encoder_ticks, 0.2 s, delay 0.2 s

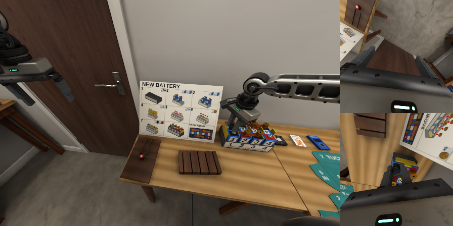R joints 109 69 -123 107 -88 74 -64, 405 -348 153, 0 0 -100, 98 17 0, 21. L joints 107 53 -94 83 -81 101 -149, 490 320 322, 0 0 -100, 0 100 0, 110. Torso joints 459. Base. Camera 122 -15 539, 73 -13 -67, -17 -98 0
3283,2836,654,3267,1046,2884,1317,21,3270,2648,982,2990,1130,3200,350,110,459,0,0,2048

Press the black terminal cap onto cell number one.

3259,2866,651,3228,1036,2868,1117,10,3270,2648,981,2990,1130,3200,350,110,459,0,0,2048
